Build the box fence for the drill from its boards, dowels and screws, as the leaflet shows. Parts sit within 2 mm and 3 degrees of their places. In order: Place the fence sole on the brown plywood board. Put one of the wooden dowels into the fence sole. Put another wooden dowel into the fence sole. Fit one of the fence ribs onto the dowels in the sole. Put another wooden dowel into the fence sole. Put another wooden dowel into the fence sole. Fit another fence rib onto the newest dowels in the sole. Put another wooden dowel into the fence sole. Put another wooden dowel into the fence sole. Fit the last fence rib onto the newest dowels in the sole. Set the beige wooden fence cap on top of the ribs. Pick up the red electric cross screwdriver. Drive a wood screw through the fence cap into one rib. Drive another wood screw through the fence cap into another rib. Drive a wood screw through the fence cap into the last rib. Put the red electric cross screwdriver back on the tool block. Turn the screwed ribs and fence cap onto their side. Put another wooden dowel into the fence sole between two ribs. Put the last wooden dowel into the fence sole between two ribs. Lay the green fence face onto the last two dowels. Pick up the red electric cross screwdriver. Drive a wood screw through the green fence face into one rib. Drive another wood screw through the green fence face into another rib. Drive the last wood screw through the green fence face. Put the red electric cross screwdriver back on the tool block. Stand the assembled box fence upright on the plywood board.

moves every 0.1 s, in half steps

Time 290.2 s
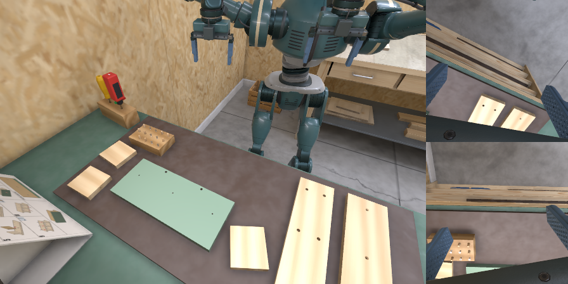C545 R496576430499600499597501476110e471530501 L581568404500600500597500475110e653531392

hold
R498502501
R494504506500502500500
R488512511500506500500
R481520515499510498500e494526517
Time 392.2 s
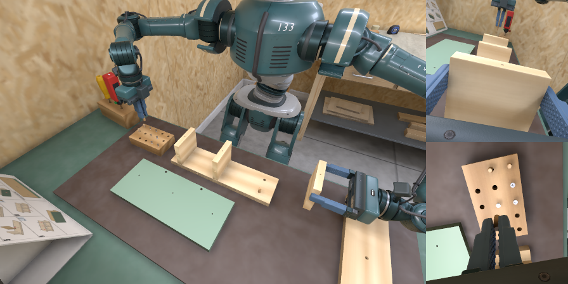C545 R433609398499600500546501589006e417557470 L559610329412500548548499588099e649571352

R589478456500488500500e495490424
R602492449501486499500
R608500447501484499500
R609502445499484499500
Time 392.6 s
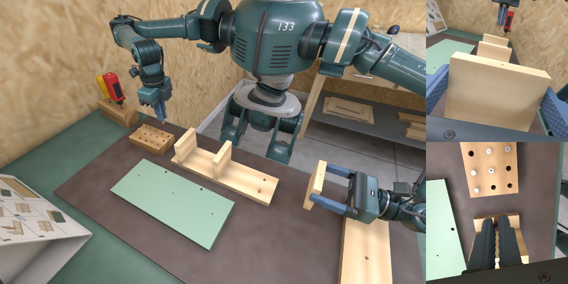C545 R455605387499600501536500593006e417556451 L559610329412500548548499588099e649571352

R608500447499486499500
R609500448499484499500
R610500447500484500500
R609500445500484500500e554492390
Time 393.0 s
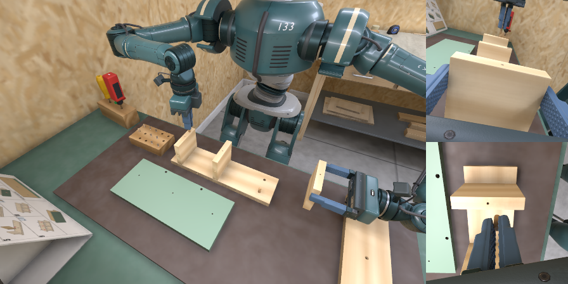C545 R479606376499600500525500597006e424557426 L559610329412500548548499588099e649571352

R608500447499484499500e564492397 Le501502501
R606500448499484499500
R609500448499486499500
R610500447499486499500
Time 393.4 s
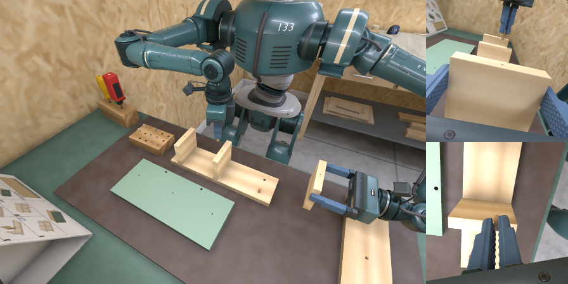C545 R502606364500600500514500599006e440556405 L559610329412500548548499588099e649571352

R609500445499484499500
R606502445499484499500
R598512451499486499500
R585524458497488500500
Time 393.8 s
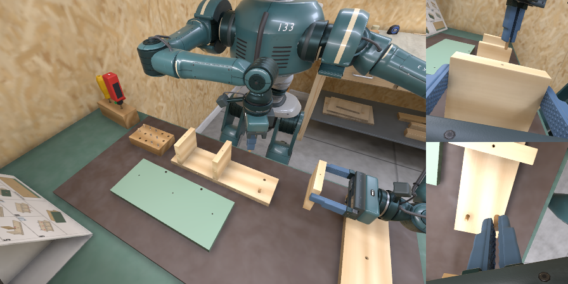C545 R522606354500600501504499600006e460556391 L559610329412500548548499588099e649571352

R567546468499490501500
R548564475500492500500
R527576485
R510576493499498499500
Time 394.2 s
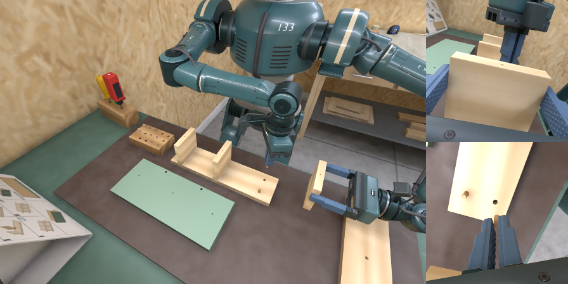C545 R535617348499600501498499600006e472562387 L559610329412500548548499588099e649571352

R501560499
R499538501
R499520501
hold
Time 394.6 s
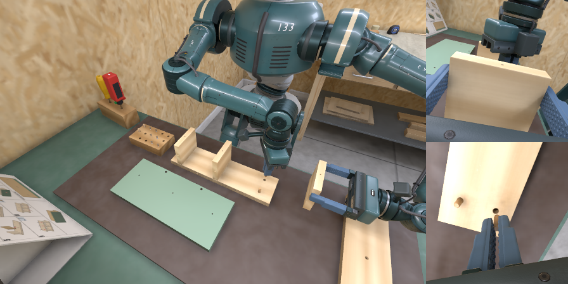C545 R536628348500600500497500600006e473567387 L559610329412500548548499588099e649571352

hold
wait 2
R499502499
R499506499
R499508499
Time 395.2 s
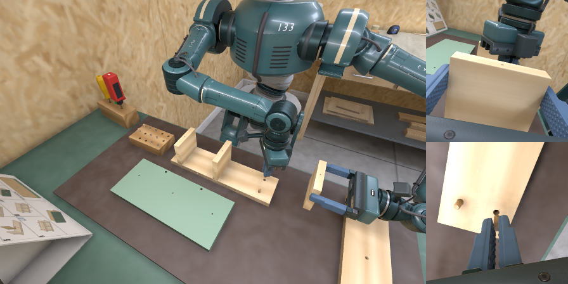C545 R536629347500600500497500600006e473567387 L559610329412500548548499588099e649571352

R500510500
R500512500500502500500
R500514500
R499514499
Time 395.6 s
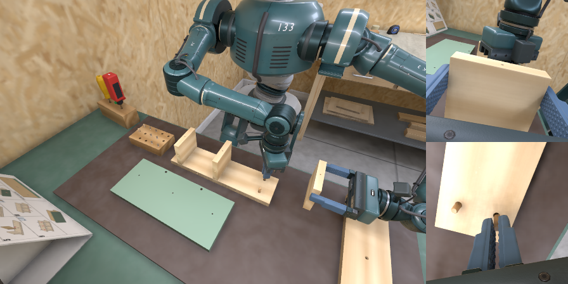C545 R536632347500600500498500600006e473569387 L559610329412500548548499588099e649571352

R500514500
R500516500499502499500
R500522500
R500528500500502500500
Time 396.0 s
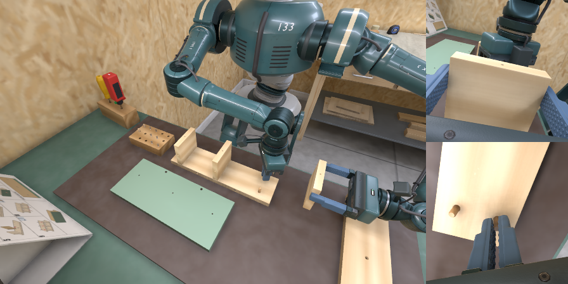C545 R536634347500600499499501600006e473570388 L559610329412500548548500588099e649571352

R500530500
R500530500
hold
hold
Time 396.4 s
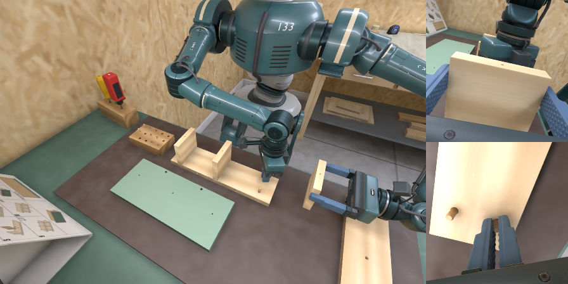C545 R536636347500600499499501600006e474571388 L559610329412500548548500588099e649571352

hold
R500512500500502500514
R500506500
R497498500500500500500
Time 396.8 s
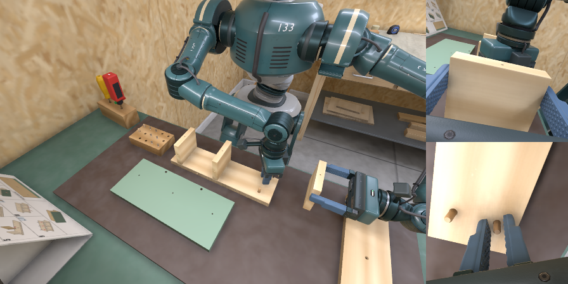C545 R536637347500600500500500600020e474571388 L559610329412500548548499588099e649571352

R500490500
R500494500
R500496500 L499500501
R500480500500498500500 L486504508
